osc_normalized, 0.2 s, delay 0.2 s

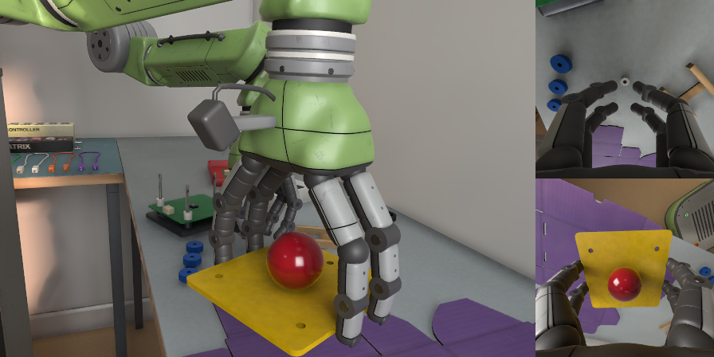R 588 -255 114, 0 0 -100, -85 52 0, 110, tips 19 -63 147, 18 63 147, -18 63 147, -18 -63 147. L 494 18 33, 8 -8 -99, 71 70 0, 20, tips 18 18 146, 18 -18 146, -18 -18 146, -18 17 146. Base. Camera 632 -545 270, -22 94 -26, 97 24 4

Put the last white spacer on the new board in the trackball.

[0.000, 0.000, 0.000, 0.000, 0.000, 0.000, -0.52, 0.000, 0.000, 0.000, 0.000, 0.000, 0.000, 0.000, 0.000, 0.000, 0.000, 0.000, 0.000, -0.003, -0.003, -0.030, 0.000, 0.000, 0.000, 0.80, 0.000, 0.000, 0.000, 0.000, 0.000, 0.000, 0.000, 0.000, 0.000, 0.000, 0.000, 0.000, 0.000, 0.000, 0.000]
